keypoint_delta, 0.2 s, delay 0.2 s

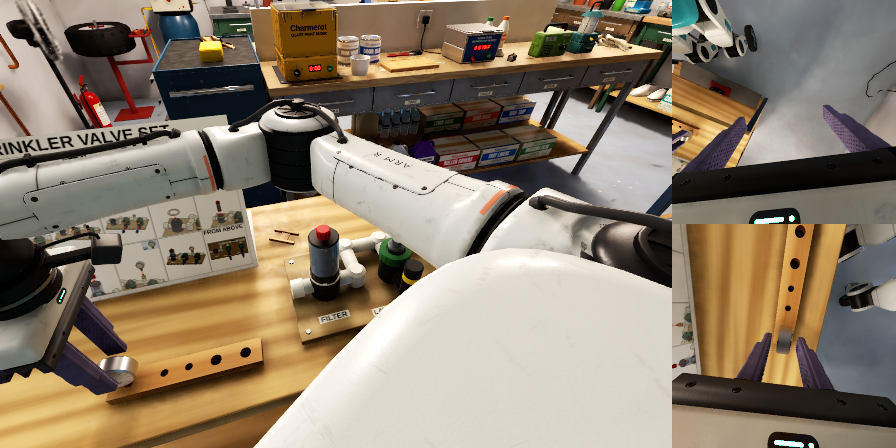R -307 415 177, 0 100 0, 27 0 -96, 42. L -494 150 -244, 0 100 0, -64 0 -77, 128. Base. Head -50 42. Camera 489, 0 67 74, 100 0 0

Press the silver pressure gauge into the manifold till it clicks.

R500521500500500501499500500 L500500500 B500500500 E501500
